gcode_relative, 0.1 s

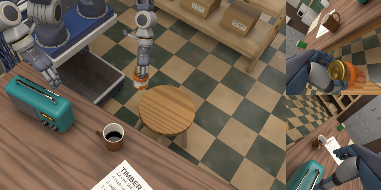R 534 -387 1037, 0 0 -100, 100 0 0, 81, tips 13 -10 103, 18 89 104, 3 90 105, -11 90 102. L 663 -44 846, 0 1 -100, -62 78 1, 52, tips 12 -8 105, 18 -72 105, 4 -74 105, -11 -69 102. Camera 1084 -653 1761, -30 47 -83, 78 62 6

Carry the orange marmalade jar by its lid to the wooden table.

T2 G91 G1 X-1.4 Y-18.5 Z14.8 A-0.2 B0.1 C-2.9 S37.3
